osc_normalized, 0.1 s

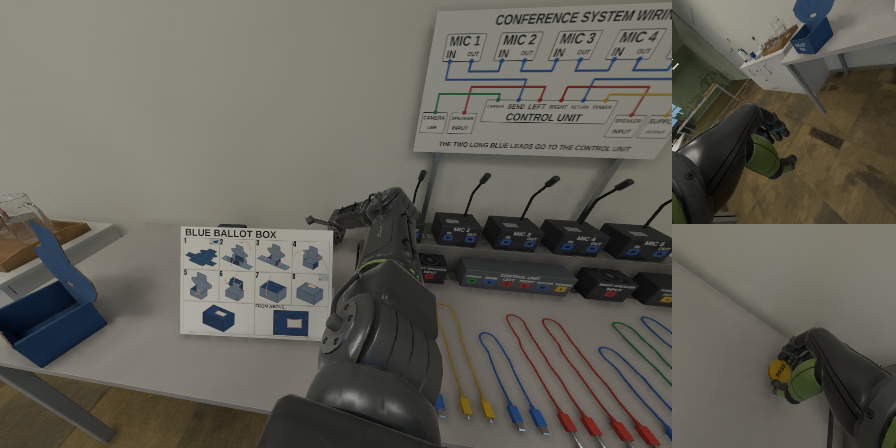R 284 -819 15, 14 -1 -99, 23 -97 4, 32, tips 16 23 124, 22 70 125, 4 69 125, -12 64 122, -28 66 109. L 454 253 149, 18 -7 -98, -89 42 -19, 31, tips 15 -24 124, 21 -70 125, 4 -71 125, -13 -71 122, -28 -73 109. Base. Head -74 32. Camera 45 -87 593, 24 -82 -52, -96 -28 0

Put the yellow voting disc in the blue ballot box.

[0.001, 0.007, 0.094, 0.000, 0.000, 0.000, 0.64, 0.000, 0.000, 0.000, 0.000, 0.000, 0.000, 0.000, 0.000, 0.000, 0.000, 0.000, 0.000, 0.000, 0.000, 0.000, 0.001, -0.003, 0.000, 0.000, 0.000, 0.000, 0.35, 0.000, 0.000, 0.000, 0.000, 0.000, 0.000, 0.000, 0.000, 0.000, 0.000, 0.000, 0.000, 0.000, 0.000, 0.000, 0.000, 0.000, 0.000, 0.000, 0.000]
